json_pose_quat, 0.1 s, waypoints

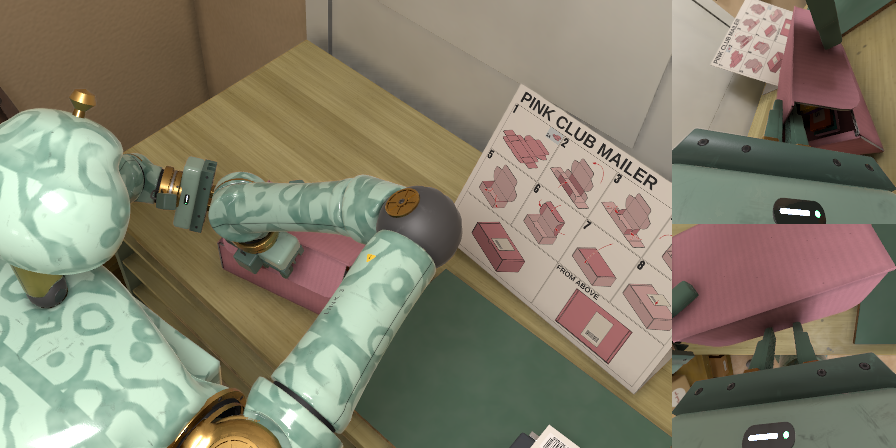R 400 35 117, 29 2 -96, 6 -100 0, 26. L 462 137 121, 51 -82 -24, -46 -2 -89, 6. Base. Camera -123 -482 1118, 50 38 -78, 61 -79 0
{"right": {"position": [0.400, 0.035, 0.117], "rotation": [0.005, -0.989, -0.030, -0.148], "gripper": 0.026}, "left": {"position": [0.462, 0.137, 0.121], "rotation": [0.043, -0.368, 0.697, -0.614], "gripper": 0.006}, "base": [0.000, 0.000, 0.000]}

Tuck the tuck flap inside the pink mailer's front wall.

{"right": {"position": [0.411, 0.036, 0.112], "rotation": [0.006, -0.983, -0.029, -0.180]}, "left": {"position": [0.462, 0.138, 0.123], "rotation": [0.032, -0.371, 0.694, -0.616], "gripper": 0.000}, "base": [0.000, 0.000, -0.001]}
